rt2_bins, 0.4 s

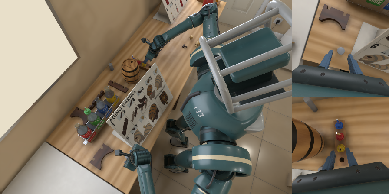R 378 -460 891, 41 -9 -91, -22 -97 0, 34. L 387 194 893, 36 -10 -93, -31 -95 -1, 48. Base. Camera 265 305 1766, 8 -47 -88, -99 -12 -3

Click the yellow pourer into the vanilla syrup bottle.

0 139 126 103 130 127 128 177 128 128 128 128 128 128 144 128 128 128
